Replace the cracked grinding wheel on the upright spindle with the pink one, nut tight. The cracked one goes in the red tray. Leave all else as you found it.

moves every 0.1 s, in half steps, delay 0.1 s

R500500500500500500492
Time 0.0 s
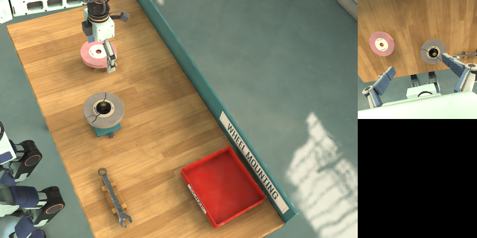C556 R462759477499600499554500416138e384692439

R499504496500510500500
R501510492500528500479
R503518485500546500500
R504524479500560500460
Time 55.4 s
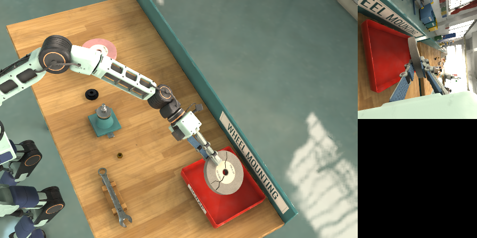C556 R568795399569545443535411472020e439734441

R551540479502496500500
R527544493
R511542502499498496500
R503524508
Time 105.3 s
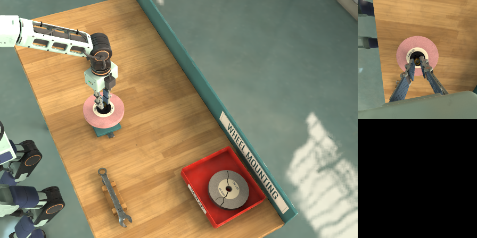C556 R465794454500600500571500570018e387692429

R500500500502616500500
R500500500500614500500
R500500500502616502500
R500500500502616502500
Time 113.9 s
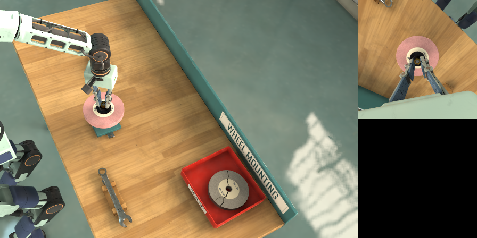C556 R465794454500600500401500512018e385692435

hold
R500500500500500500522
hold
hold
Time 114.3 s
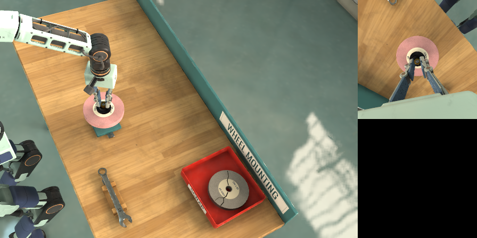C556 R465794454500600500400500509028e385692435

hold
hold
hold
R500492500
R499468496
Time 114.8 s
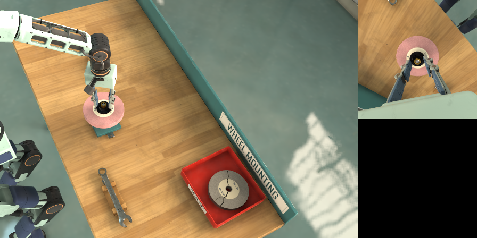C556 R465794454500600500400500509040e385692435

R502450491500492500500
R505460481500470500500
R506482468500446502500
R508496456500428500500
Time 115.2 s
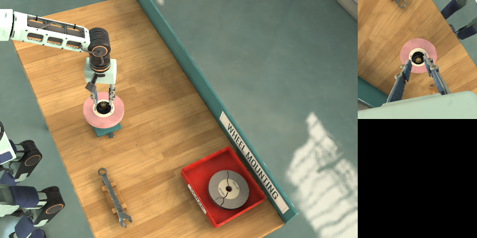C556 R466786450500600500401500487040e383691433

R511504447498416500500
R512504443498408500500
R514504441498406500500
R512504441498406500500
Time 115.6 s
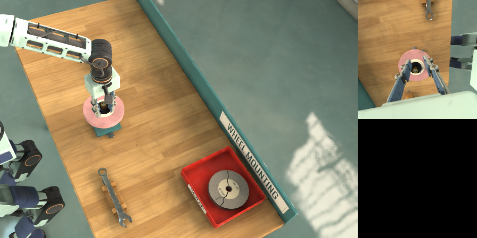C556 R468787438500600500430500429040e384691430

R512506441498404500500
R514510441498404500500
R513512439498404498500
R511514439500406498500
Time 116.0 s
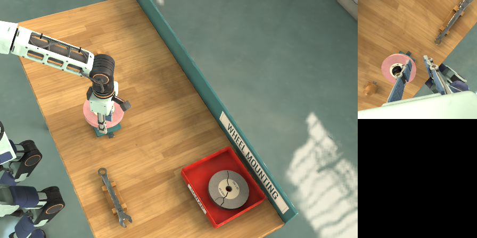C556 R471788427500600500485500401040e386692429

R511516439498406500500
R514522434498406500500
R516526432498406500500
R515530428498404500500
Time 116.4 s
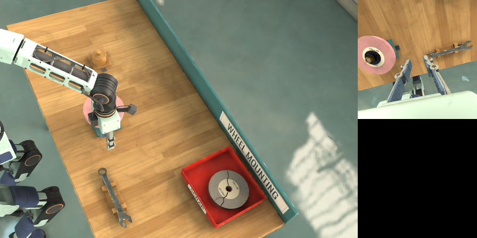C556 R473792413500600500553500415040e391693425

R513536428498406498500
R515540428498406498500
R515542428498406500500
R513544428498408500500
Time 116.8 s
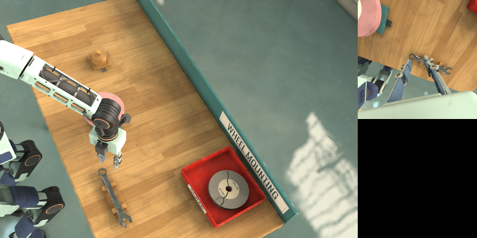C556 R477802395499600500598501479040e400697418

R512540435498416498500
R510534445498426498500
R510528453498438500500
R508520466500454500500
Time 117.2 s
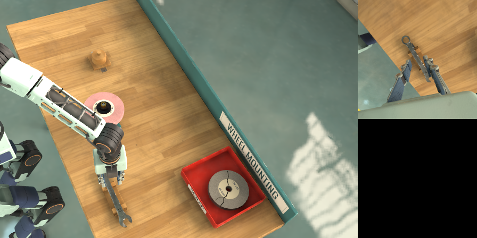C556 R479809383499600500594501534040e405701410

R506514475500468498500
R502508487
R500502498500496500500
hold
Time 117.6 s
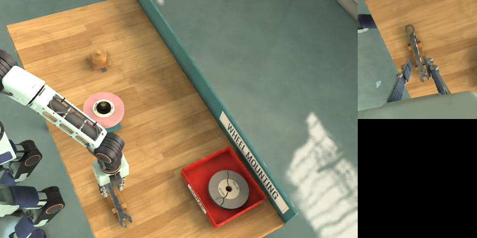C556 R480811379500600500588500547040e407702408

hold
R500500500
hold
R500502500
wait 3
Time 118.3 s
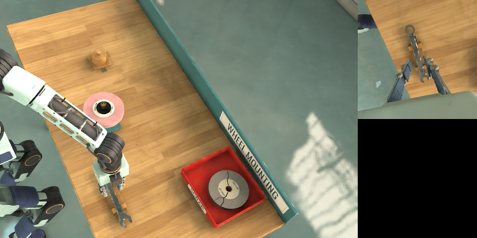C556 R480812379500600500588500547040e407702408

R500522502498498502497
R501544504497498505500
R501550504497498505500
R500540502
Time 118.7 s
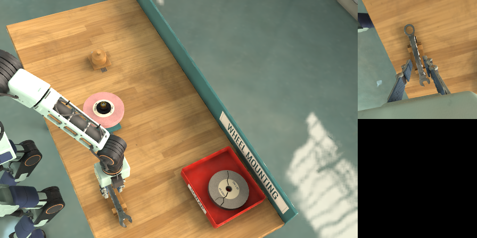C556 R480819380497600499587503548037e411705407

R498530500
R500522500
R500510500
hold
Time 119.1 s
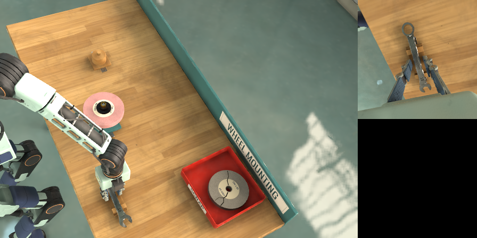C556 R480824380497600498587503549037e412706407

R500500500
R500500500500500500463
hold
hold
hold
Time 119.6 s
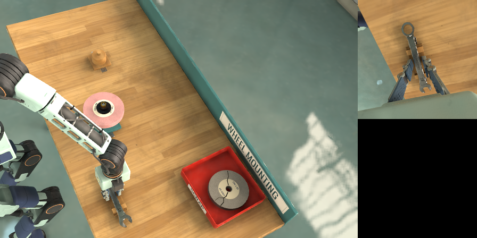C556 R480824380497600498587503549019e412706407

hold
hold
hold
hold
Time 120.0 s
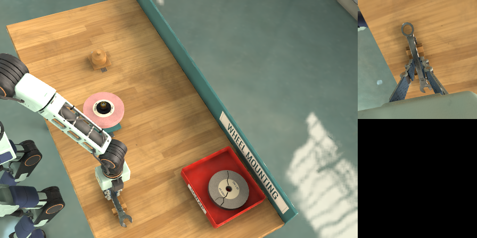C556 R480824380497600498587503549018e412706407

R500478500502500498500
R500454500503500495500
R500428500501498496500
R500416500
